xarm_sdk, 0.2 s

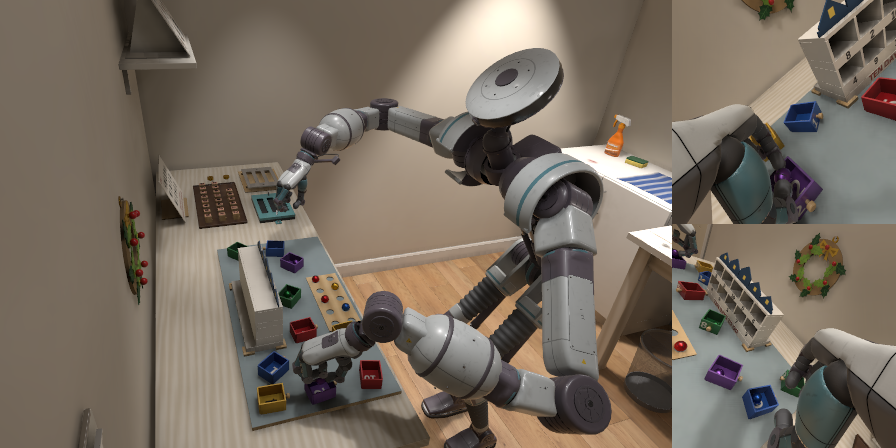R 660 -330 153, 12 7 -99, 85 50 14, 18, tips 24 32 133, 25 85 135, 9 55 92. L 738 315 55, 3 -1 -100, -97 25 -3, 7, tips 24 -38 133, 27 -74 135, 9 -56 78. Base. Camera 972 1013 909, -29 -81 -51, -95 31 5
right.set_servo_cartesian([659.7, -329.9, 152.5, 171.8, 0.0, 120.6])
right.set_gripper_position(127)
right.move_thumb(23.9, 31.6, 133.5)
right.move_index(25.3, 84.9, 135.4)
right.move_middle(8.7, 54.7, 92.4)
left.set_servo_cartesian([738.2, 315.4, 54.7, -178.3, -0.2, -104.6])
left.set_gripper_position(47)
left.move_thumb(24.0, -38.2, 133.1)
left.move_index(26.6, -74.4, 135.4)
left.move_middle(8.9, -56.0, 78.2)
base.move(0.0, 0.0, 0.0)

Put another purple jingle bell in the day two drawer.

right.set_gripper_position(126)
right.move_thumb(23.9, 31.8, 133.4)
right.move_index(25.9, 84.6, 134.7)
right.move_middle(8.7, 54.7, 92.5)
left.set_servo_cartesian([738.2, 314.4, 49.7, -178.3, -0.2, -104.6])
left.set_gripper_position(0)
left.move_thumb(25.0, -41.2, 132.1)
left.move_index(26.9, -70.4, 133.6)
left.move_middle(8.9, -56.0, 78.1)
base.move(0.2, -0.3, 0.0)
